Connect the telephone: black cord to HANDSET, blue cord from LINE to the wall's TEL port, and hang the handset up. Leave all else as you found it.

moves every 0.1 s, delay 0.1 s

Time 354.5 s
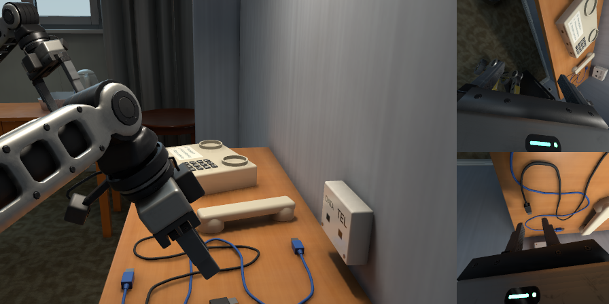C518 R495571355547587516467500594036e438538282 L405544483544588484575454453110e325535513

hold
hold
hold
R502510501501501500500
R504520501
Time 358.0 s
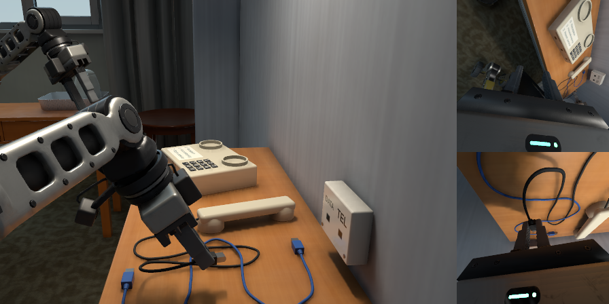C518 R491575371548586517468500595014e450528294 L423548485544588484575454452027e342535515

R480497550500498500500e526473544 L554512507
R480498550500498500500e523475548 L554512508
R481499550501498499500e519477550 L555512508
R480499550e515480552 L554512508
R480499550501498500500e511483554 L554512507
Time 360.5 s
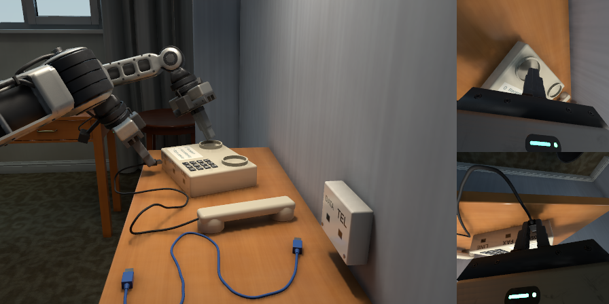C518 R454580477547585523457500590014e445520396 L490569494544588484575454453000e396537493

hold
R501500500 L500507500
R501501500 L500513500
R501502500500500501500 L501515500
R502501500 L501513500
R505500502 L500515499
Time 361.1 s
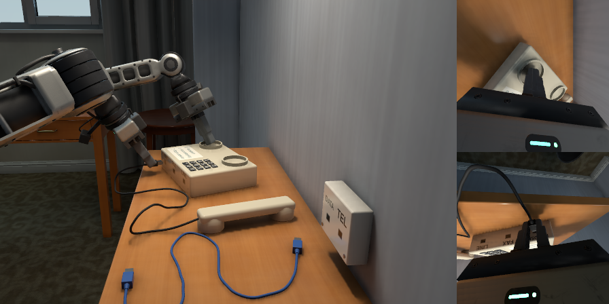C518 R454580477547585523457500590014e445520396 L490573495545588485575454453000e395539494

R508501504 L500519499
R508501504 L500520499
R509501504500500499500
R510501505
R512500505501500497500
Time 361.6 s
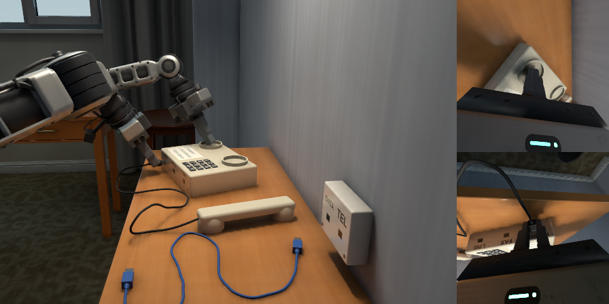C518 R457580479547585522457500590014e445522397 L490573495547587484574452453000e395540495

R512500506502500497500
R514501506502500497500
R513500506
R510500504
R507500502501500499500
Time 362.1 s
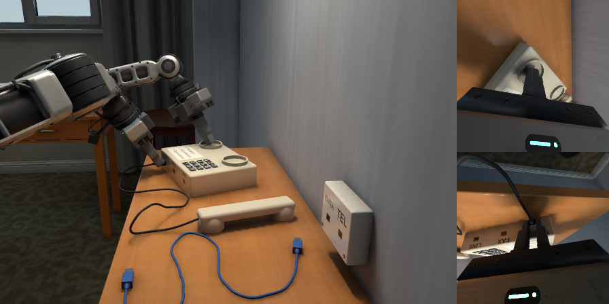C518 R459581480548584523457500590014e444522397 L490573495547587485574452453000e395540494

R503500501500500500500
hold
R502500501
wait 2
R501499500500500501500 L501517499
R499499499 L501513499
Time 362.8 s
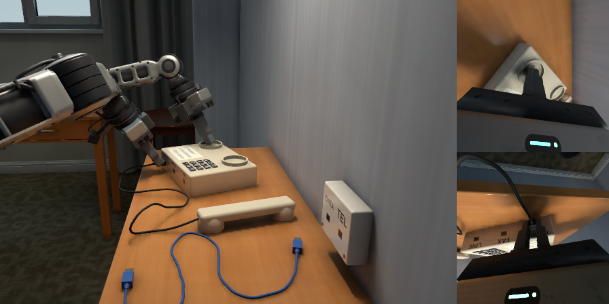C518 R459581480548585523457500590014e445522397 L490573495547587484574452453000e395540494

R499499499499500501500 L501510499
R499499499499500501519 L500507499
L500506499
hold
R499501500
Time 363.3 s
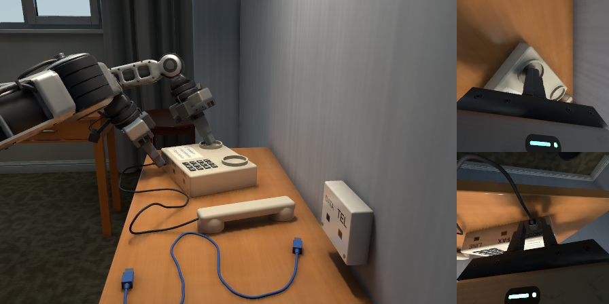C518 R459580479547585523457500590033e445522396 L490573495545588485575453453000e395539494

R499500500 L501505499
R496492498 L500497499
R494484495500501500500 L501489498500501501500
R494482487502504502500 L504479493502504499500
R496486480505507504503 L506478487504507498500
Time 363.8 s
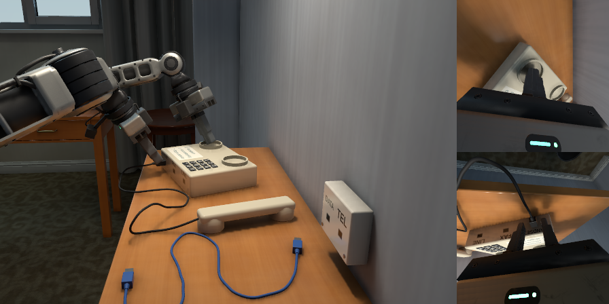C518 R457576478547586522458499591033e446518394 L490570494544588484575454452000e397537492

R500493473508510507500 L509485481505510498500
R502498468509512509500 L511492477506513498500
R503501465509513509500 L512496476507514498500e510492486
R503501465509514509500 L511496477507513498500
R503500465509514509500 L508496483505509498500
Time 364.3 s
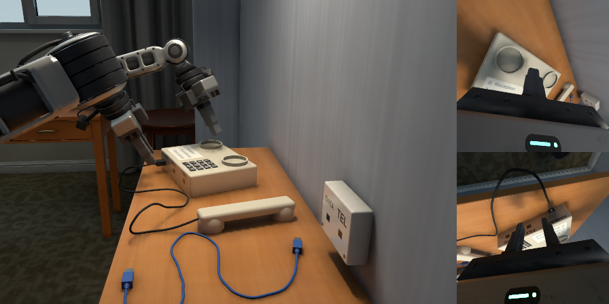C518 R457573461540588527479480596036e457514376 L496564483544588484560458432000e402532485

R504500465508514510500 L505498489503506499500
R504500466508514510500 L503499494
R503501466507514510500e512500461 L501500498500501500500
R503501465507514510500
R503500465507514510500
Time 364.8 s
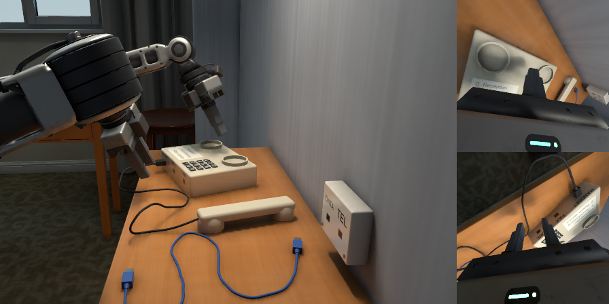C518 R459573442531589532509464593036e465514355 L498563478544588484554460426000e404532483

R503501465507514510500
R503500466506514511500
R503500466506514511500
R504500465506514511500
R504500465506514511500
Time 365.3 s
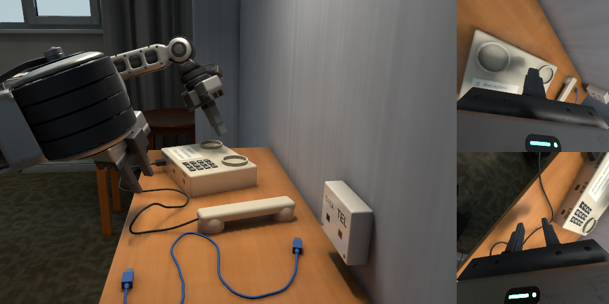C518 R460573423523590536541457581036e466520331 L498563479544588484554460426000e403532483

R503500465505514511500
R503500465505514511500e488509457
R503500466505514511500
R503499466505514511500
R503500465504513512500
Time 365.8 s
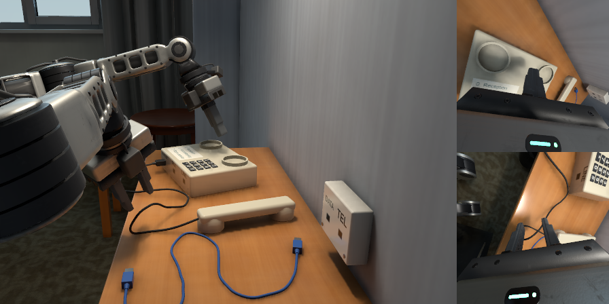C518 R462572404514590541569461561036e460526307 L498563479544588484554460426000e403532483

R504500465504513512500
R504500465503514512500
R503500465503514512500
R503500466503514512500
R503499466503514512500
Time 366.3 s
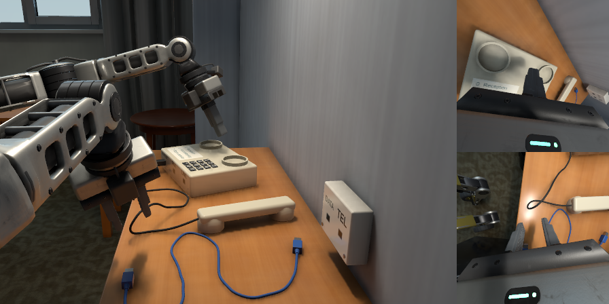C518 R464572385505589546589475538036e446535288 L498563479544588484554460426000e403532483

R503499466503513512500
R503500467502513512500
R503500469501512511500
R503500477501509509500
R502500484501506506500
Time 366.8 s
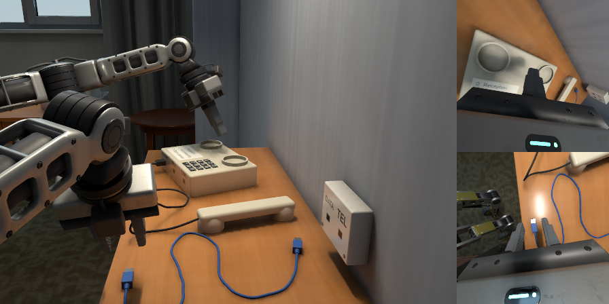C518 R465572367497587549599495515036e433542278 L498563479544588484554460426000e403532483

R501500490500503504500
R501500494500502502500
hold
hold
hold
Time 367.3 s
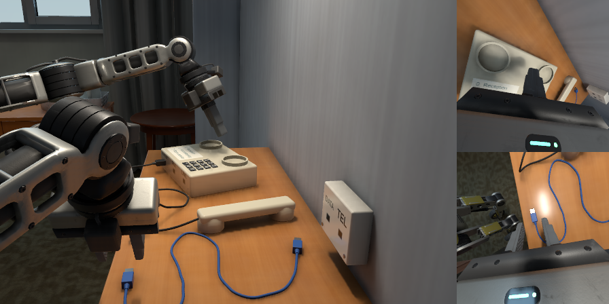C518 R466572363495586550600500510036e430543277 L498563479544588484554460426000e403532483

R500509504499499500500
R500519508499498500500
R500524509500497500500
R499523507500498500500
R500520505
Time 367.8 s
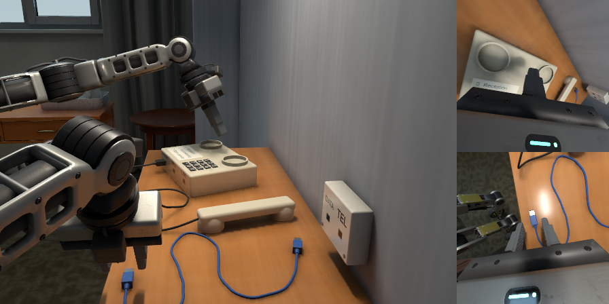C518 R466580367494587550599500513036e432542278 L498563479544588484554460426000e403532483

R500516503
R500509501
hold
R500500500
R500500500500500500464
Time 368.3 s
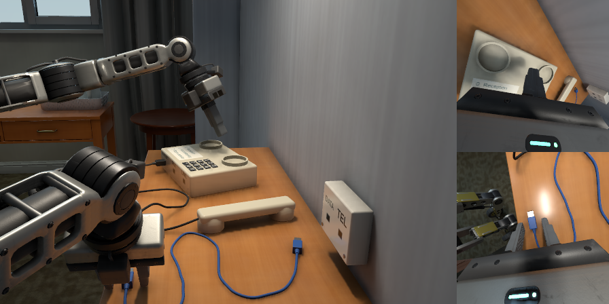C518 R466585368494587549599500513036e433543278 L498563479544588484554460426000e403532483

hold
hold
hold
R500498500
R500491500
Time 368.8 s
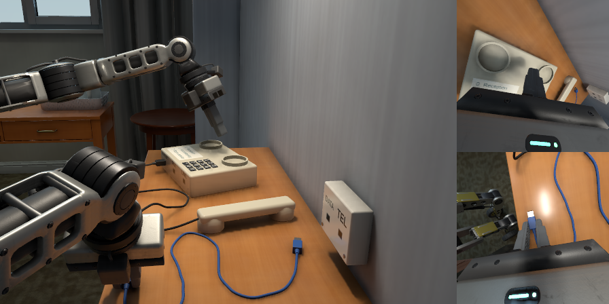C518 R466585368494587549599500513014e433543278 L498563479544588484554460426000e403532483

R500482500
R500479500
R500480500
R500487500
hold
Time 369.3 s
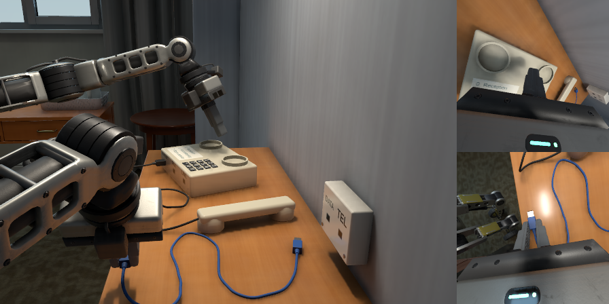C518 R466576368494587549599500513014e434542279 L498563479544588484554460426000e403532483

hold
hold
R500499508499503500500 L500506500
R500499517498507500500 L500512500
R500498527497512501500 L500515500
R499498534496516501500e528485522 L500513500
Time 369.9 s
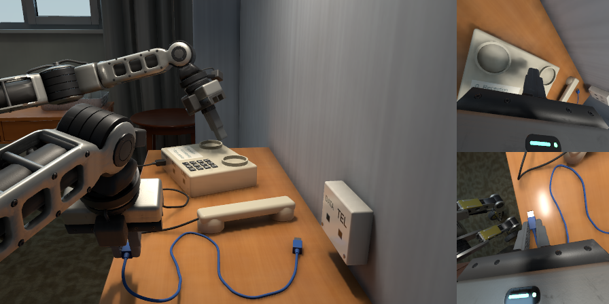C518 R466575374498588547600501503014e439540283 L497567478544588484554460426000e403534484

R499498537496518501500e531481527 L500508500
R500497538497518500500 L500503500
R499498538498518500500
R499498539498519500500
R500499539498519500500
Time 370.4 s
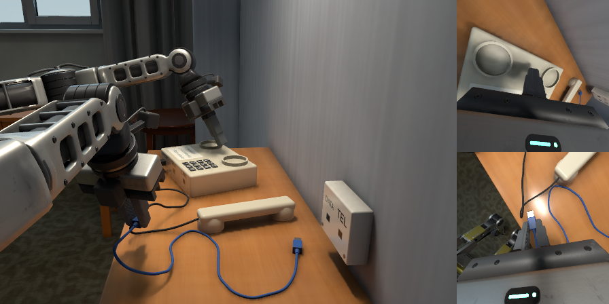C518 R465574395512591540595501469014e456529301 L498569478544588484554460426000e403536485

R500499538499519500500
R500500537500519499500e517480547
R499500538500519499500
R499500538501519498500
R500500538501519498500
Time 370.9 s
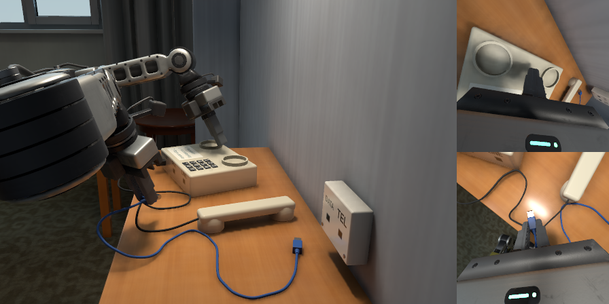C518 R465574416527591532579498438014e466519328 L498569478544588484554460426000e403536485

R500500538502518498500
R500501539503518498500
R499504538503518497500
R499507536503518497500e493495549
R501510531503515497500
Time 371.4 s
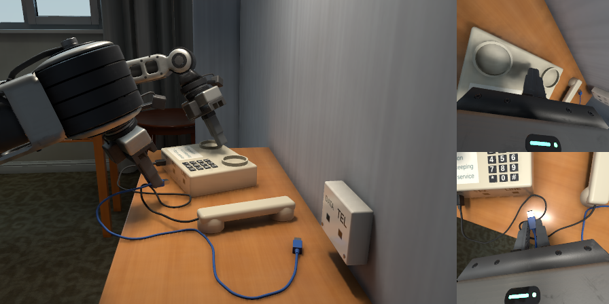C518 R465576437540588524553498415014e465515356 L498569478544588484554460426000e403535485

R504511525503512497500
R507510517502507499500
R508508510
R507505505
R505502503
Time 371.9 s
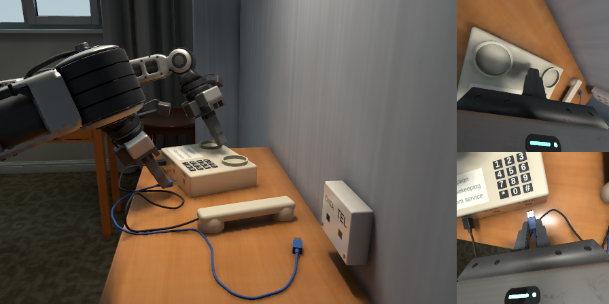C518 R468581445545587521543500410014e463518366 L498569478544588484554460426000e403535485

hold
hold
hold
R503500501 L500507501
R505500502 L501513501
R507500504 L501515501
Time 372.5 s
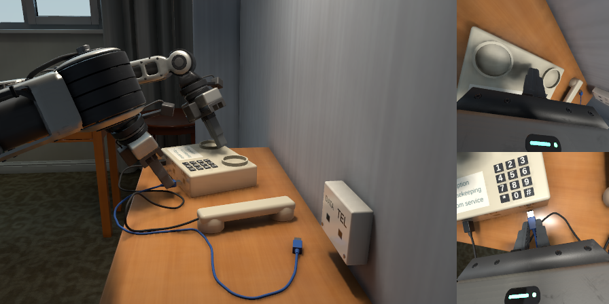C518 R470581446544587521543500410014e464518366 L498572479544588484554460426000e403537485

R508499504 L501513501
R508499504 L500514501
R510501505 L501518501
R511501506501500498500 L501519501
R512501506
